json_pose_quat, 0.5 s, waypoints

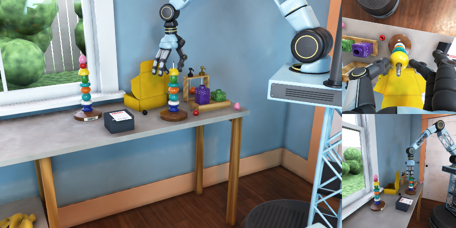R 703 -1 260, -7 1 -100, 49 87 -2, 51, tips 0 -38 176, 30 95 177, 0 37 178, -30 95 176. Camera -100 1554 666, 44 -83 -35, -89 -46 -1
{"arm": {"position": [0.703, -0.001, 0.260], "rotation": [0.037, -0.255, -0.966, 0.003], "gripper": 0.051, "thumb": [0.000, -0.038, 0.176], "index": [0.030, 0.095, 0.177], "middle": [0.000, 0.037, 0.178], "ring": [-0.030, 0.095, 0.176]}}

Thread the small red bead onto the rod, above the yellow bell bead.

{"arm": {"position": [0.639, -0.011, 0.316], "rotation": [0.032, -0.084, -0.996, 0.005], "gripper": 0.067, "thumb": [0.000, -0.047, 0.176], "index": [0.030, 0.122, 0.160], "middle": [0.000, 0.044, 0.178], "ring": [-0.030, 0.121, 0.159]}}
